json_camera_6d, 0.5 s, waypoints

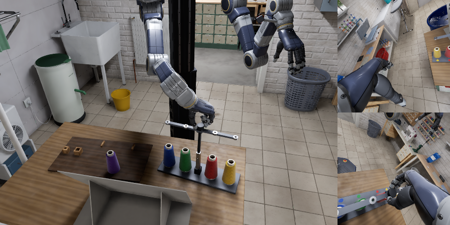R 121 45 996, 4 82 57, 90 -28 33, 25, tips 15 25 125, 24 63 126, 6 66 126, -10 40 66, -21 39 60. L 463 -190 1053, 3 82 57, -26 -54 80, 96, tips 15 12 123, 21 -106 124, 4 -106 125, -13 -107 122, -28 -104 102. Base. Camera 1756, -4 -82 -57
{"right": {"position": [0.121, 0.045, 0.996], "rotation": [-0.431, -0.503, 0.750, 0.902, -0.277, 0.332], "gripper": 0.025, "thumb": [0.015, 0.025, 0.125], "index": [0.024, 0.063, 0.126], "middle": [0.006, 0.066, 0.126], "ring": [-0.010, 0.040, 0.066], "little": [-0.021, 0.039, 0.060]}, "left": {"position": [0.463, -0.190, 1.053], "rotation": [-0.965, 0.176, -0.195, -0.260, -0.544, 0.797], "gripper": 0.096, "thumb": [0.015, 0.012, 0.123], "index": [0.021, -0.106, 0.124], "middle": [0.004, -0.106, 0.125], "ring": [-0.013, -0.107, 0.122], "little": [-0.028, -0.104, 0.102]}, "base": [0.000, 0.000, 0.000]}

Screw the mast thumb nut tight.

{"right": {"position": [0.121, 0.047, 0.995], "rotation": [-0.192, -0.552, 0.811, 0.981, -0.139, 0.138], "gripper": 0.007, "thumb": [0.016, 0.040, 0.121], "index": [0.023, 0.059, 0.124], "middle": [0.006, 0.059, 0.123], "ring": [-0.010, 0.040, 0.063], "little": [-0.020, 0.039, 0.057]}, "left": {"position": [0.464, -0.190, 1.052], "rotation": [-0.965, 0.176, -0.195, -0.260, -0.544, 0.797], "gripper": 0.096, "thumb": [0.015, 0.012, 0.123], "index": [0.021, -0.106, 0.124], "middle": [0.004, -0.106, 0.125], "ring": [-0.013, -0.107, 0.122], "little": [-0.028, -0.104, 0.102]}, "base": [0.000, 0.000, 0.000]}
